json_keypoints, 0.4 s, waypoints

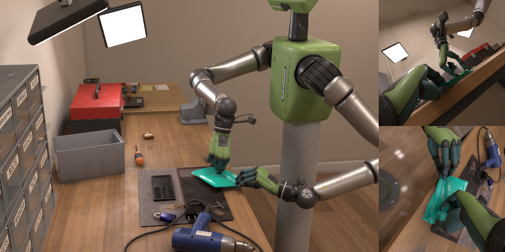R 385 158 28, 15 -44 -89, 12 90 -42, 16, tips 15 26 124, 15 71 126, 6 43 74, -10 41 66, -21 40 59. L 331 269 12, 75 -47 -46, -39 25 -89, 0, tips 19 -47 122, 22 -60 127, 4 -55 125, -13 -49 122, -27 -51 109. Camera 739 1571 706, -16 -93 -34, -98 17 0
{"right": {"points": [367.4, 210.4, 134.7, 382.9, 141.7, 35.9, 387.3, 174.3, 20.6], "thumb": [15.0, 25.9, 124.2], "index": [14.8, 70.9, 126.0], "middle": [6.2, 43.4, 74.2], "ring": [-9.5, 40.6, 66.2], "little": [-20.9, 39.6, 59.4]}, "left": {"points": [241.5, 326.1, 67.6, 327.4, 271.9, 3.0, 335.2, 266.8, 20.8], "thumb": [19.0, -46.8, 122.1], "index": [22.1, -59.7, 127.0], "middle": [4.0, -54.6, 125.1], "ring": [-12.6, -49.4, 122.1], "little": [-27.2, -50.7, 109.3]}}

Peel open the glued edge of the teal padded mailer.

{"right": {"points": [375.2, 200.8, 128.7, 390.9, 131.6, 30.6, 395.4, 159.4, 16.8], "thumb": [15.2, 26.0, 124.2], "index": [13.8, 61.5, 124.4], "middle": [6.1, 43.7, 73.5], "ring": [-9.6, 40.5, 65.5], "little": [-20.7, 39.6, 59.5]}, "left": {"points": [240.4, 329.0, 67.9, 326.4, 275.1, 3.0, 334.3, 270.1, 20.8], "thumb": [19.4, -70.1, 109.7], "index": [19.5, -37.7, 118.2], "middle": [4.4, -47.0, 121.4], "ring": [-12.5, -49.8, 121.9], "little": [-27.1, -50.7, 109.3]}}
